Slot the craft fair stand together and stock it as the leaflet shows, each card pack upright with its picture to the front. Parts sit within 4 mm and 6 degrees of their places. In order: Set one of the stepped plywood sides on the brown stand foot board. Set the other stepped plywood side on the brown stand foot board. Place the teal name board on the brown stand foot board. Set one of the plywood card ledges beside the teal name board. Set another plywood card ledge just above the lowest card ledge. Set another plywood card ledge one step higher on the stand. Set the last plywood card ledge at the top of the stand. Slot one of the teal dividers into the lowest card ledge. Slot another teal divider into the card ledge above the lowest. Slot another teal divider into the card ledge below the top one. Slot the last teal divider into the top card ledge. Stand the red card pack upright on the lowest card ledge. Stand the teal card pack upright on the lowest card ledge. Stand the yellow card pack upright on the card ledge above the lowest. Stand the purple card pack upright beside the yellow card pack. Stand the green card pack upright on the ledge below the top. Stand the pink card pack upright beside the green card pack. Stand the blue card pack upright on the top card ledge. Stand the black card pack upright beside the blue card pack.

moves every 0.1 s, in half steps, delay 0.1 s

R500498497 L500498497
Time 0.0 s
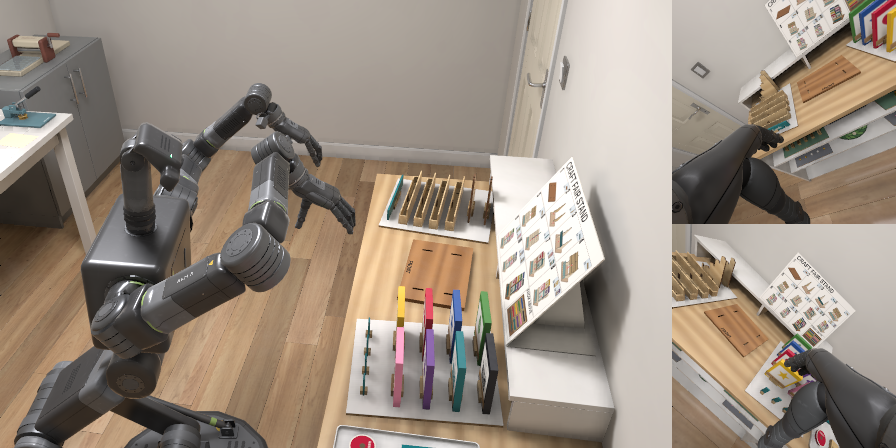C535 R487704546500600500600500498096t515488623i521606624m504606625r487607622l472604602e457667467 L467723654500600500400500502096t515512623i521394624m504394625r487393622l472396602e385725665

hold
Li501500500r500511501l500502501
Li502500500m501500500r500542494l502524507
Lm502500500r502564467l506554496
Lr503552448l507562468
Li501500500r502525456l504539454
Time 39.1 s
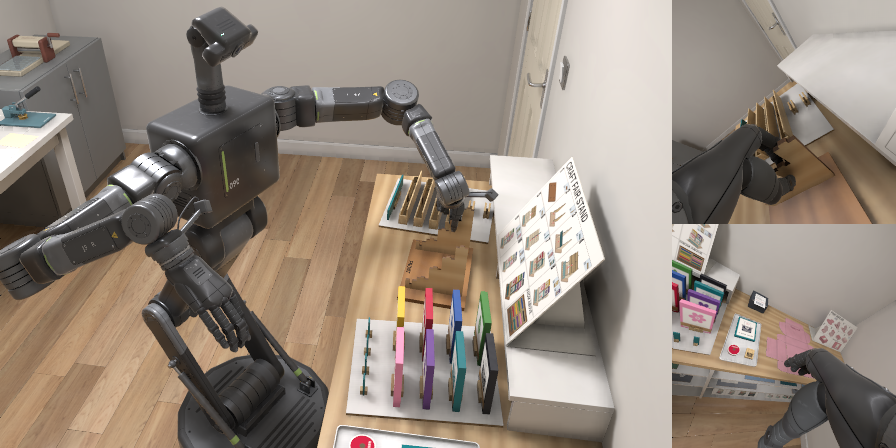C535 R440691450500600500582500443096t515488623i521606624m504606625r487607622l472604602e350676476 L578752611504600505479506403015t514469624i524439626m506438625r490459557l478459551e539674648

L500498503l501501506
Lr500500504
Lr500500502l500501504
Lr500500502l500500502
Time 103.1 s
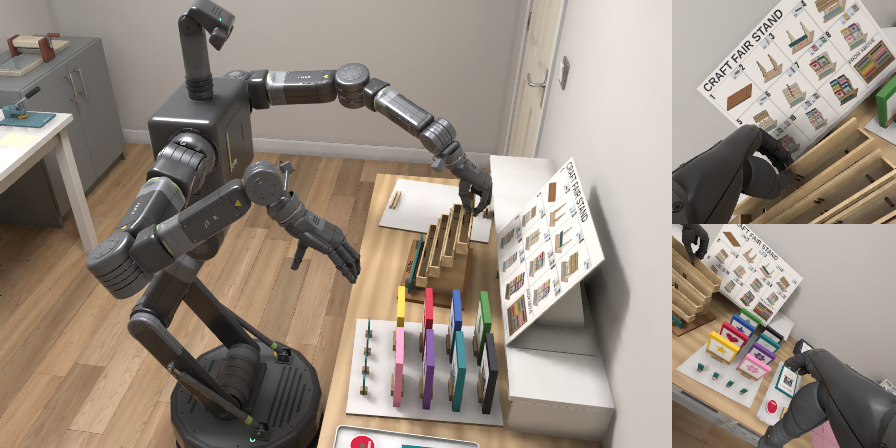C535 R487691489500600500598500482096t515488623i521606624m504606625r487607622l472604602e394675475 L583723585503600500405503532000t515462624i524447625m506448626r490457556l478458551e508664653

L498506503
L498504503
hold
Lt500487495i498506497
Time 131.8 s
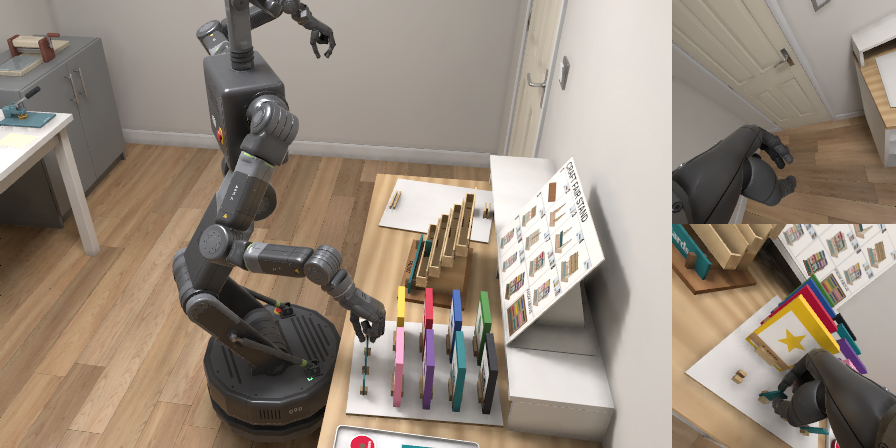C535 R511766515498598480599500488000t515535624i516558625m507543574r490541566l478539559e424732564 L486691793501600500406500467016t515469624i524438626m506437625r490460566l479461560e392674791

Rt500504500i500495500
Rt500504500i500495500
Rt500500499i500498500
Rt500504499i501495498r500500499
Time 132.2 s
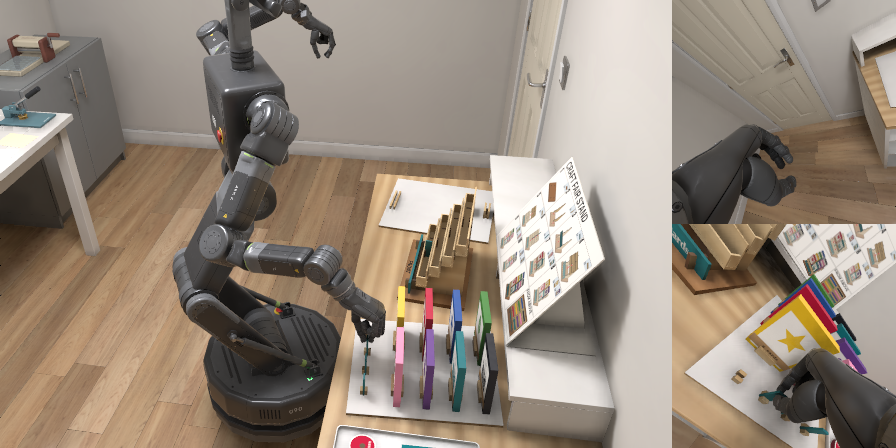C535 R511766515498598480599500488000t515538625i516555626m507543574r490541566l478539559e424732564 L486691793501600500406500467016t515469624i524438626m506437625r490460566l479461560e392674791

Rt501508497i502490496m500500497r500500497l500500498
Rt501513496i501491496l501500497
Ri501493496m500500497r500500497
Rm500500497r500500497l501501497
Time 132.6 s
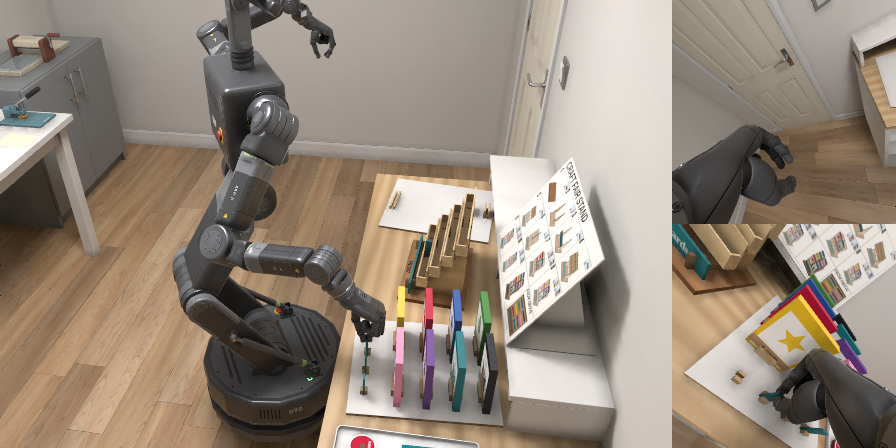C535 R511766515498598480599500489000t515537624i517551625m507543571r490541563l479539557e424732564 L486691793501600500406500467016t515469624i524438626m506437625r490460566l479461560e392674791

Rm500500497
Ri502490496m500500497r500500497l500501498
Rt501509497i502489496m500500497r500500497l500500498
R503490500
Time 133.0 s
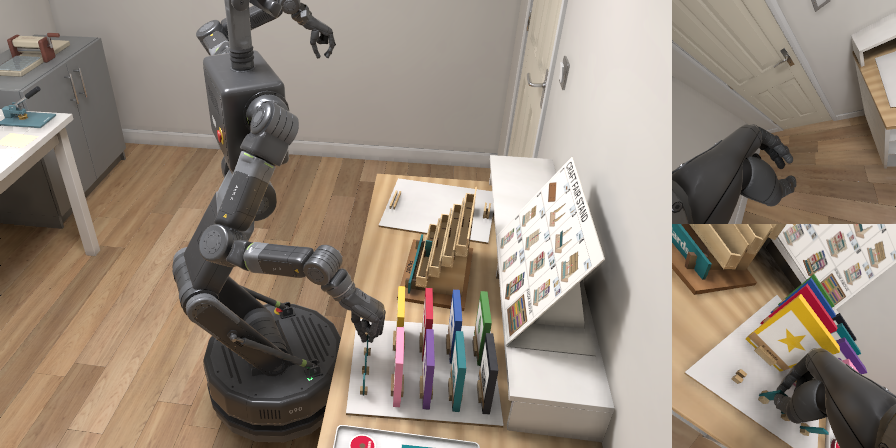C535 R511766515498598480599500488000t515540624i516554625m507543568r490541560l479540554e424732564 L486691793501600500406500467016t515469624i524438626m506437625r490460566l479461560e392674791

R503474500m500500497r500501497l500501498
R503452500
R502434501
R502414501m500501498r500501499l500501499
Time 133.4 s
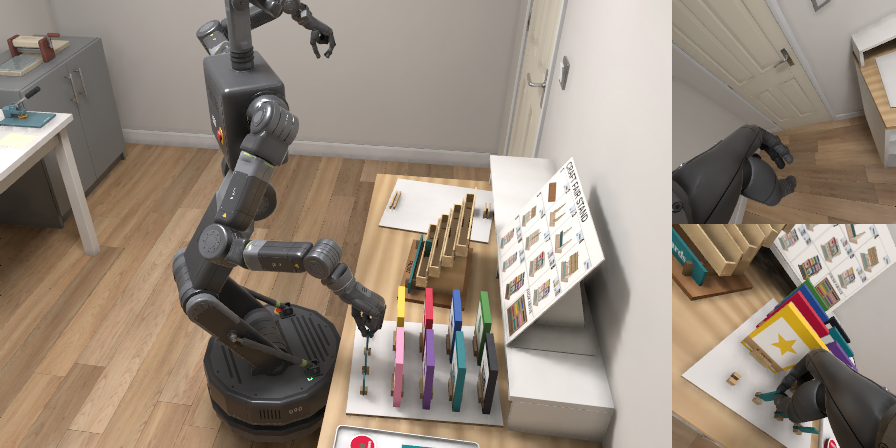C535 R511759515498598480599500488000t515540624i517554625m507543565r490541557l478541552e423731563 L486691793501600500406500467016t515469624i524438626m506437625r490460566l479461560e392674791

R503394500
R508386506500496500500
R516394519500490500500
R527414540500480500500
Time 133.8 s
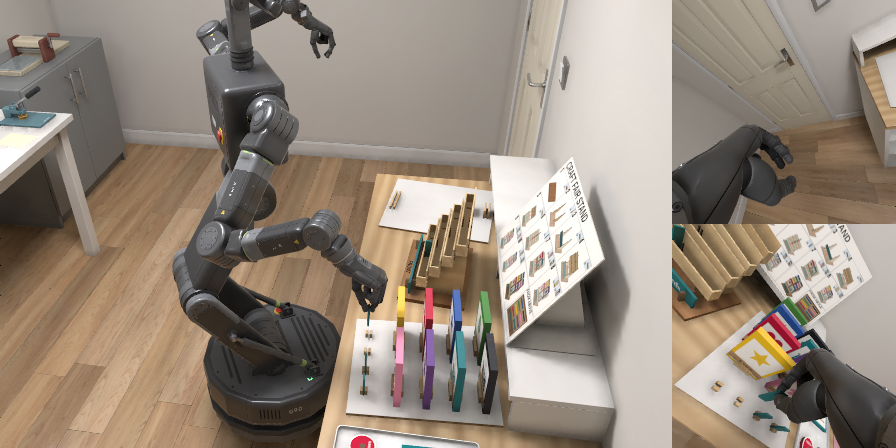C535 R512739516499598479600499490000t515540624i517554625m507544563r490542556l478542551e424724555 L486691793501600500406500467016t515469624i524438626m506437625r490460566l479461560e392674791

R544436562500470500500
R554458578500462500500
R561476585501458498500
R566486592501452498500
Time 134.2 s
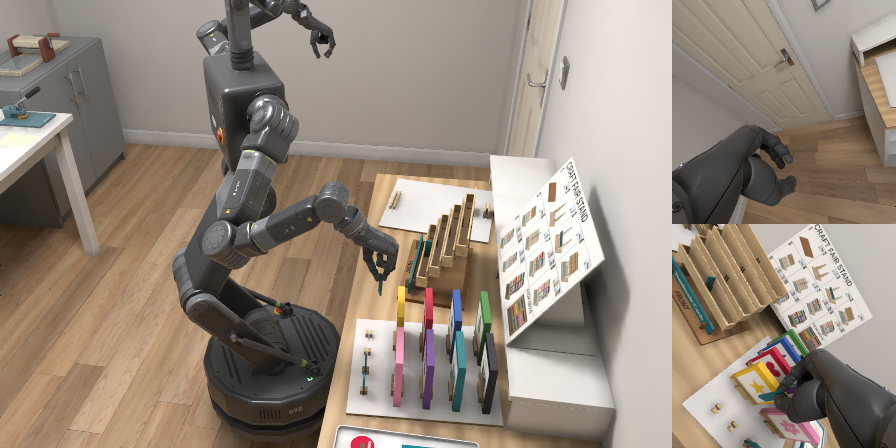C535 R520727528503598479599499511000t515540624i517554625m507544563r490542556l478542551e430719548 L486691793501600500406500467016t515469624i524438626m506437625r490460566l479461560e392674791

R572490601501448498500
R574490605501446498500
R574490605502448497500
R574490605502448497500
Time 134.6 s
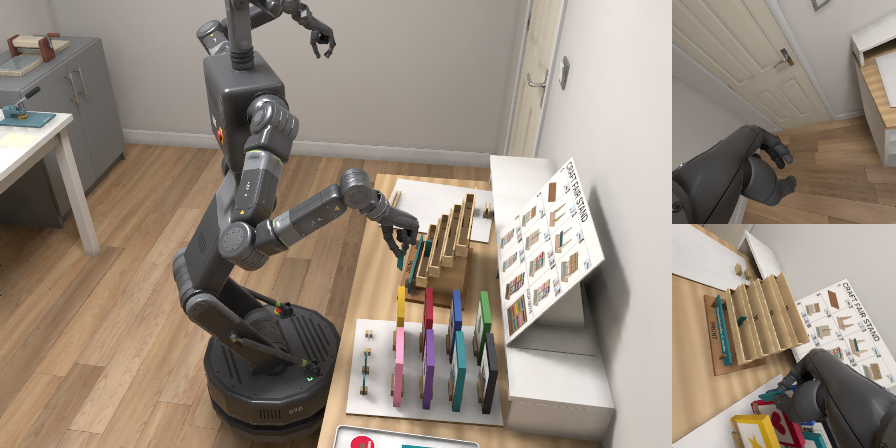C535 R534725548511598482589498545000t515540624i517554625m507544563r490542556l478542551e440716542 L486691793501600500406500467016t515469624i524438626m506437625r490460566l479461560e392674791

R574490605502446497500t503509497m500501499r499501499
R574490605504446498500
R572490601504448498500
R570492597504450498500
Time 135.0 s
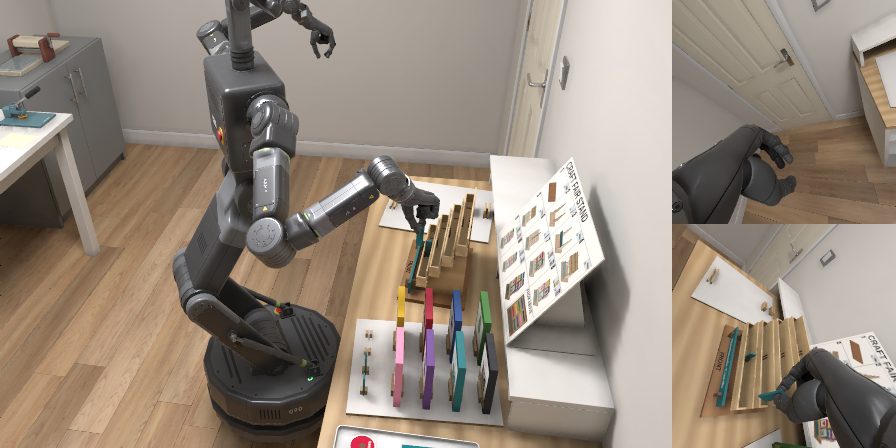C535 R548723570517598489567497574000t515540624i517554625m507545562r490543556l478542551e457710536 L486691793501600500406500467016t515469624i524438626m506437625r490460566l479461560e392674791

R568496590502454497500
R559510581504458498500
R552532568504464498500
R535550546504476498500
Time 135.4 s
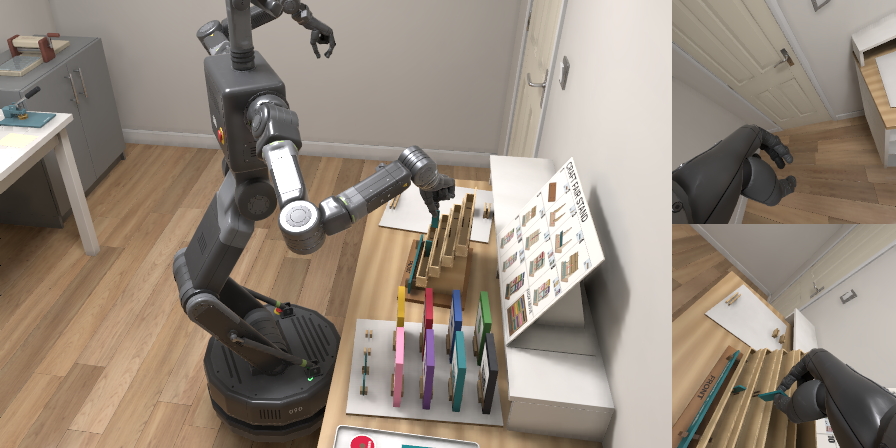C535 R560724587520598496541495591000t515540624i517554625m507545562r490543556l478542551e475697533 L486691793501600500406500467016t515469624i524438626m506437625r490460566l479461560e392674791

R519556522e516480499
R506544505
R501524498501500498500
hold
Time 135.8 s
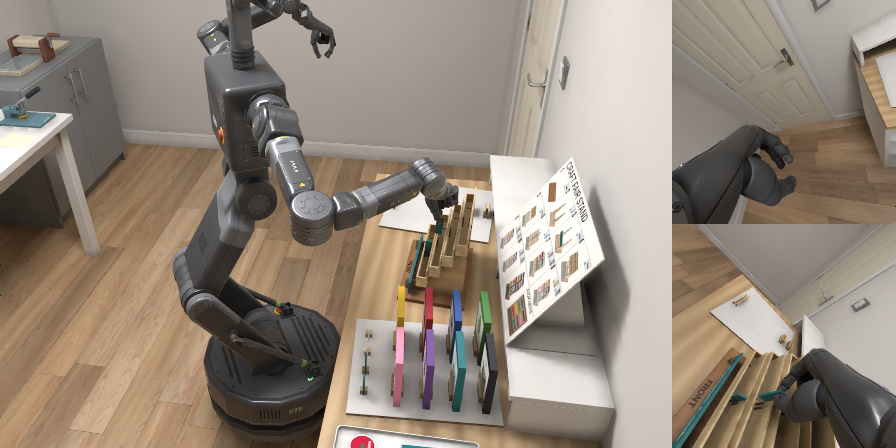C535 R563734592521598499534494594000t515540624i517554625m507545562r490543556l478542551e480691533 L487691793501600500406500467016t515469624i524438626m506437625r490460566l479461560e392674791

hold
R502498501
R502500501
R507508498497498498500
R512514494495498494500
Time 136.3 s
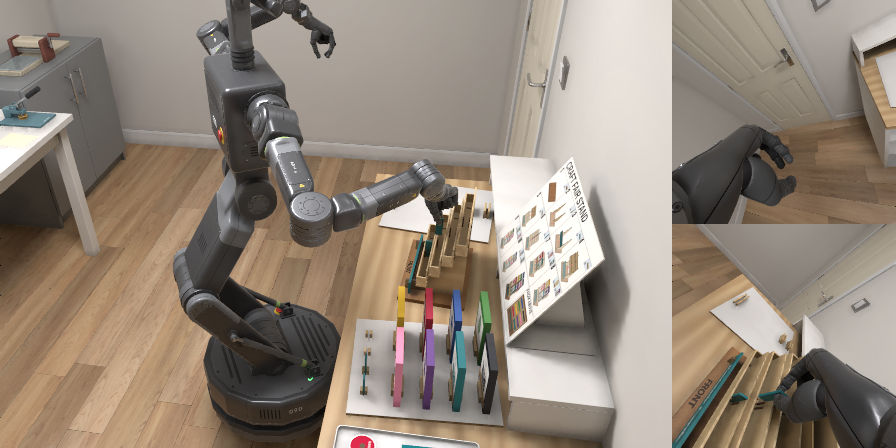C535 R563734592521598499534494594000t515540624i517554625m507545562r490543556l478542551e480692533 L486691793501600500406500467016t515469624i524438626m506437625r490460566l479461560e392674791

R509512494
hold
hold
R502498501
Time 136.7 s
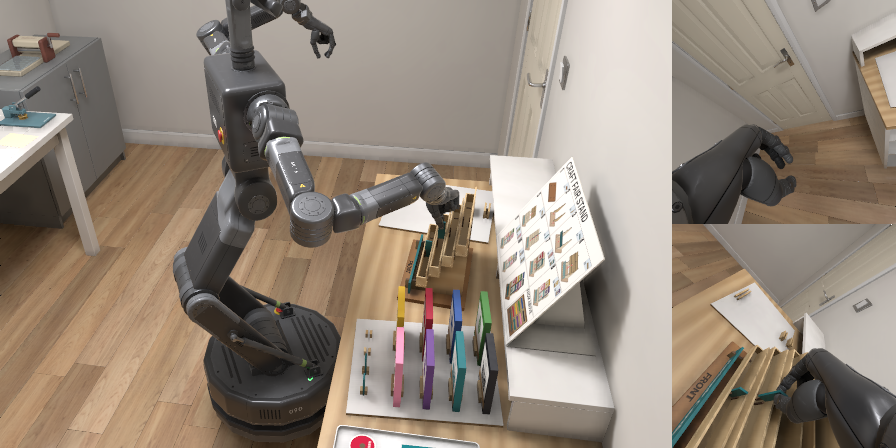C535 R565736591524597497533495594000t515540624i517554625m507545562r490543556l478542551e480692533 L486691793501600500406500467016t515469624i524438626m506437625r490460566l479461560e392674791

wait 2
R502500501
R502502501
hold
R503502500
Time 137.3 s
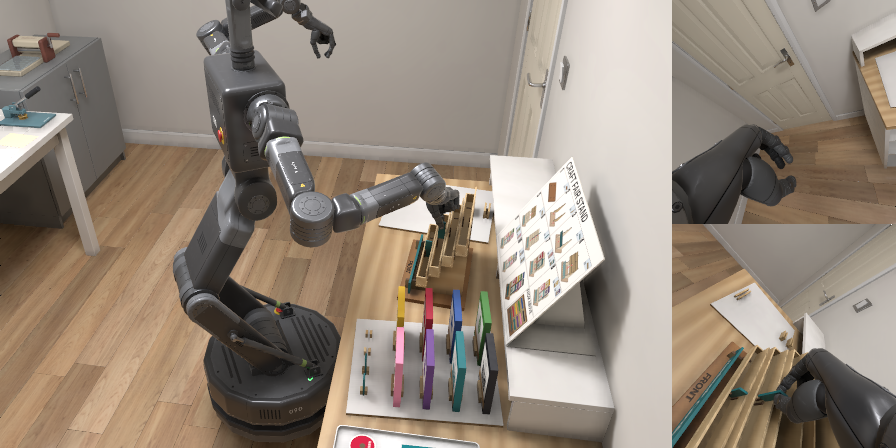C535 R565736591524597497533495594000t515540624i517554625m507545562r490543556l478542551e480692533 L486691793501600500406500467016t515469624i524438626m506437625r490460566l479461560e392674791

R502506501
R500510500
R500512500
hold
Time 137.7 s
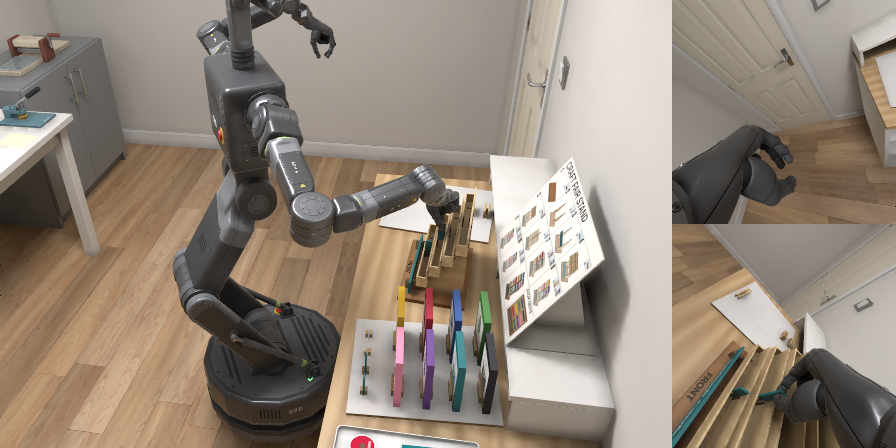C535 R565738591524597497533495594000t515540624i517554625m507545562r490543556l478542551e480692533 L486691793501600500406500467016t515469624i524438626m506437625r490460566l479461560e392674791

R502504501
hold
hold
hold
R500506500
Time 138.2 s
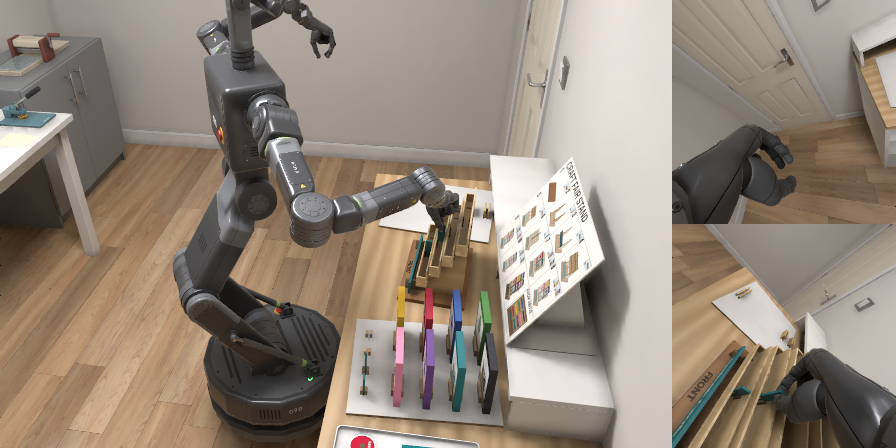C535 R565739591524597497533495594000t515540624i517554625m507545562r490543556l478542551e480692533 L486691793501600500406500467016t515469624i524438626m506437625r490460566l479461560e392674791

R500512500
R503518500
R503518500
R502516501
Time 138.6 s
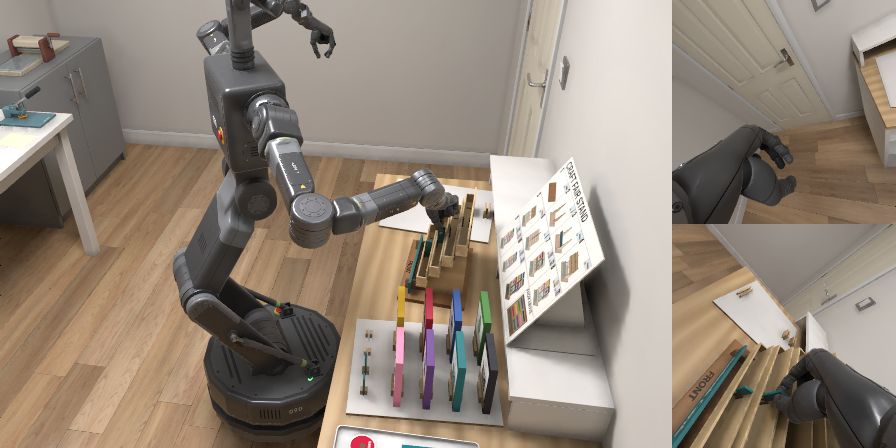C535 R565741591524597497533495594000t515540624i517554625m507545562r490543556l478542551e480693533 L486691793501600500406500467016t515469624i524438626m506437625r490460566l479461560e392674791

R500516500
hold
hold
hold
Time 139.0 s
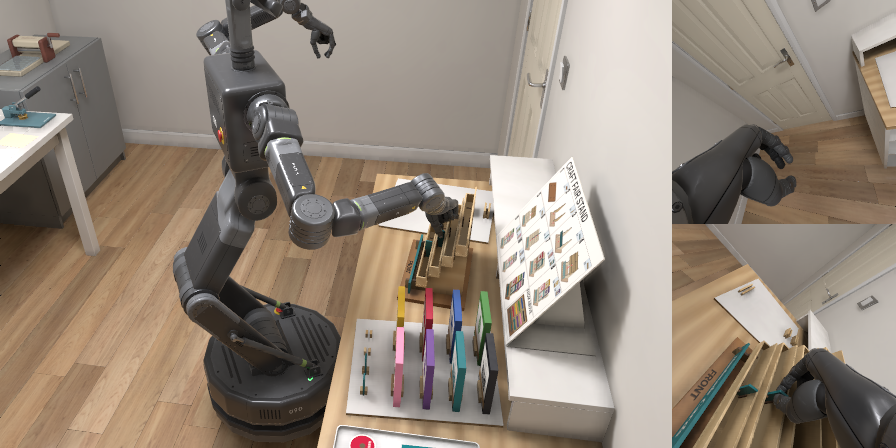C535 R565744591524597497533495594000t515540624i517554625m507545562r490543556l478542551e480694534 L486691793501600500406500467016t515469624i524438626m506437625r490460566l479461560e392674791

Rt501506498i501491497
R502502501t500502499i500497499
Rt500499500i500501500
Rt500499500i500502500
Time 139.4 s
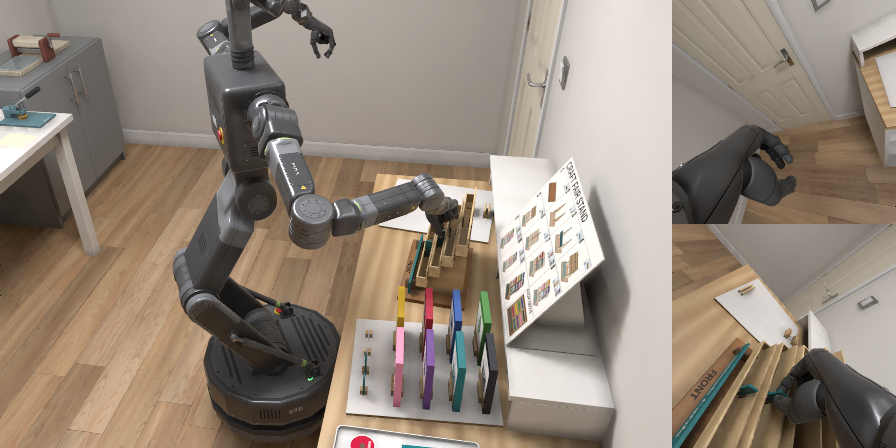C535 R565744591524597497533495594000t515539624i516554625m507545562r490543556l478542551e480694534 L486691793501600500406500467016t515469624i524438626m506437625r490460566l479461560e392674791

Rt501499500i500502500
Rt501498500i500502500
Rt500494500i499506500m500500502r500499501l500499501
Ri499506500m500497504r500499502l500500503
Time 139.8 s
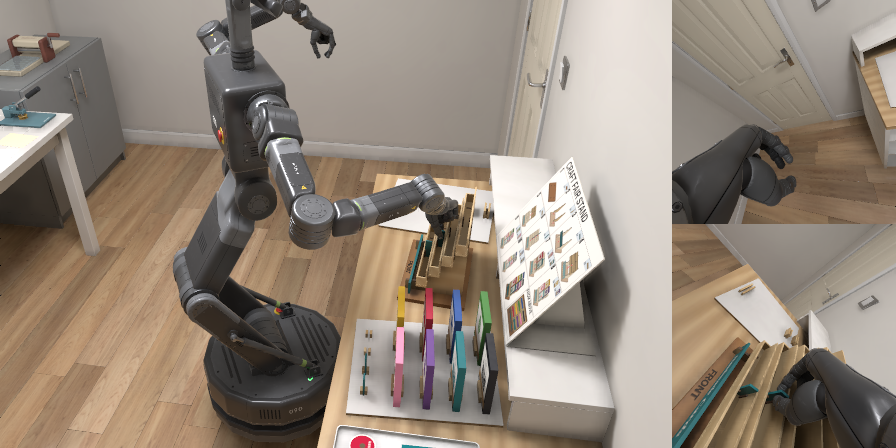C535 R565744591524597497533495594000t516537624i516556625m507545562r490543556l478542551e480694534 L486691793501600500406500467016t515469624i524438626m506437625r490460566l479461560e392674791

Rm500498507r500498506l500499504
Rm500497505r500499504l501497504
Rm499500506r501498504l501498505
Rr501498503
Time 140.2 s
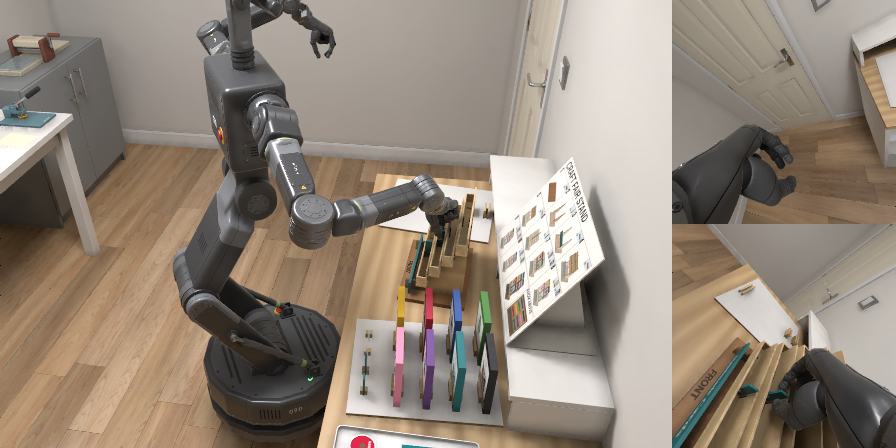C535 R565744591524597497533495594005t515532624i515562625m507542569r490541561l478540556e480694534 L486691793501600500406500467016t515469624i524438626m506437625r490460566l479461560e392674791

Rm500501504r500499503
Rl500500502
Rm500501502r500500502
Rr500501502
R500488500
R500468497
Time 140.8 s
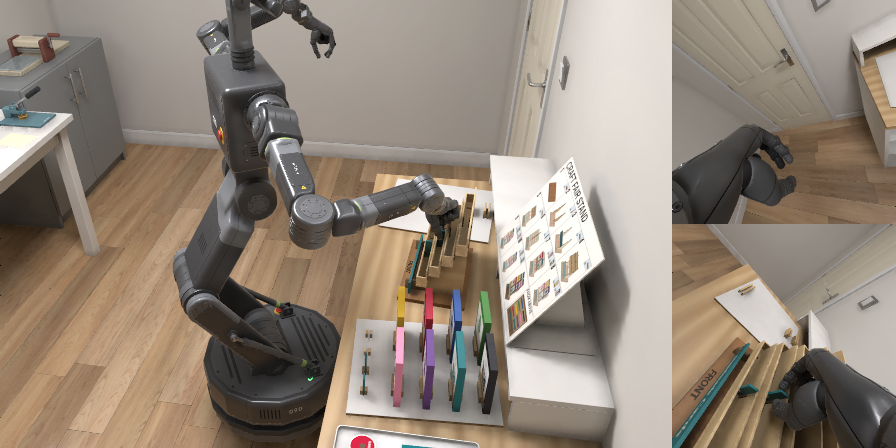C535 R565744591524597497533495594006t515532624i515562625m506543574r490539565l478539560e480694534 L486691793501600500406500467016t515469624i524438626m506437625r490460566l479461560e392674791

R490450483499506502500
R475446459499518502500
R459458435499530502500
R449476417499536502500
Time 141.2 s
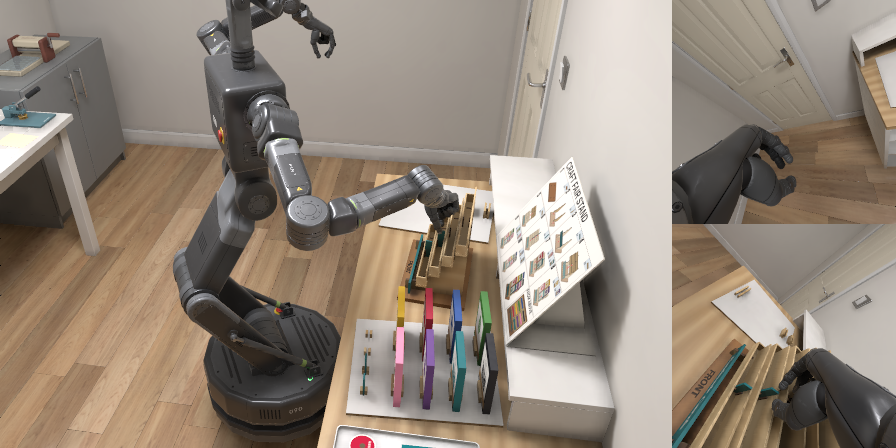C535 R563736587524597496538495593006t515532624i515562625m506544574r490540566l478539560e476696533 L487691793500600500406500467016t515469624i524438626m506437625r490460566l479461560e392674791

R442492407499540502500
R438502402498544503500
R436506395498548503500
R435506392499548504500
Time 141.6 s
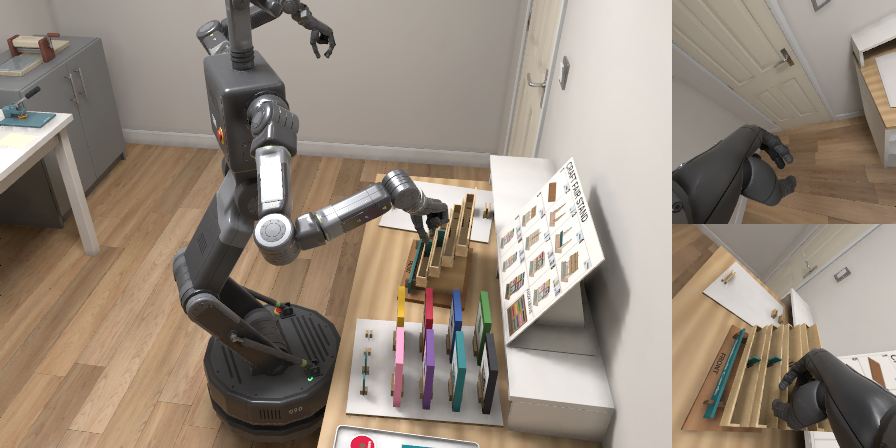C535 R552733569521597489561496579006t515532624i515562625m506544574r490540566l478539560e458708535 L486691793501600500406500467016t515469624i524438626m506437625r490460566l479461560e392674791

R435506392499548504500e416522522
R434508391499548504500
R434506391498548503500
R435506390498548503500
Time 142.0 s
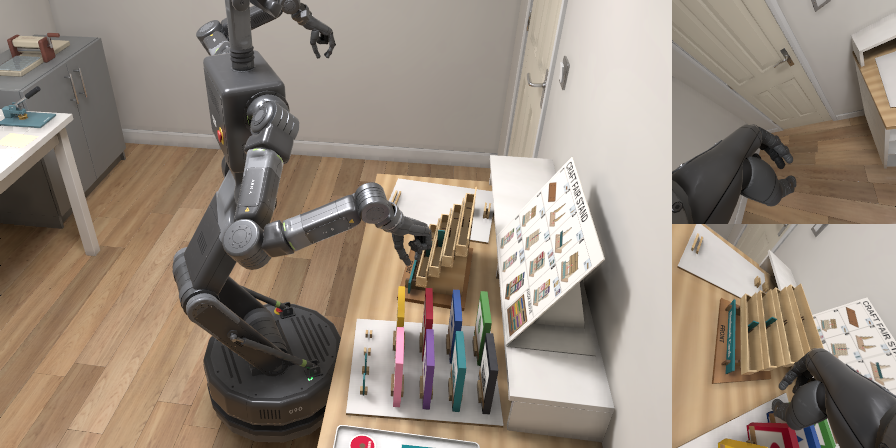C535 R538734548515598484583497556006t515532624i515562625m506544574r490540566l478539560e441713540 L486691793501600500406500467016t515469624i524438626m506437625r490460566l479461560e392674791

R435506390498548503500
R435508390500548503500
R436508395500546503500
R441508402500544503500
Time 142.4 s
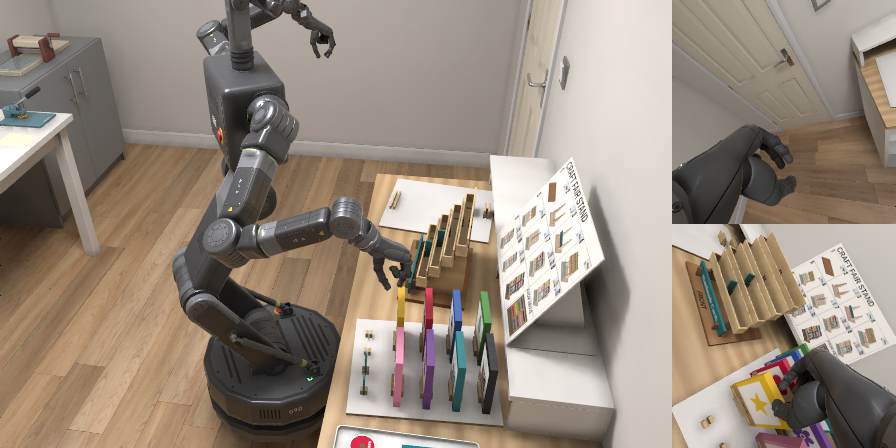C535 R525735525507598480597498526006t515532624i515562625m506544574r490540566l478539560e430716545 L486691793501600500406501467016t515469624i524438626m506437625r490460566l479461560e392674791

R445514407500542503500
R452526414499538502500
R461548431499530502500
R475574454499520502500
